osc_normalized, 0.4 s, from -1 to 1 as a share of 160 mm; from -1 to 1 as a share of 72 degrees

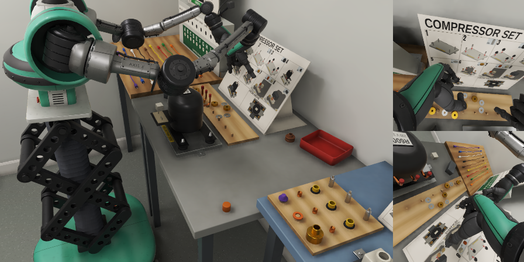R 614 -110 998, 29 -6 -95, -32 93 -16, 71, tips 15 -12 123, 15 104 124, 6 44 75, -10 40 66, -21 39 60. L 651 54 990, -18 -65 -74, -84 -30 46, 21, tips 16 -21 106, 17 -72 107, 7 -43 74, -10 -40 66, -21 -39 59. Base. Camera 53 -1113 1485, 30 78 -55, 93 -36 -1

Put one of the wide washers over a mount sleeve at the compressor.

[0.004, -0.077, 0.001, 0.041, 0.058, -0.211, -0.49, 0.000, 0.000, 0.000, 0.000, 0.000, 0.000, 0.000, 0.000, 0.000, 0.000, 0.000, 0.000, 0.000, 0.000, 0.000, -0.040, -0.055, -0.142, 0.062, -0.093, -0.186, 0.53, -0.001, 0.006, 0.000, -0.004, -0.017, 0.001, 0.000, 0.000, 0.000, 0.001, -0.001, 0.006, 0.000, 0.000, 0.000, 0.000, 0.000, 0.000]
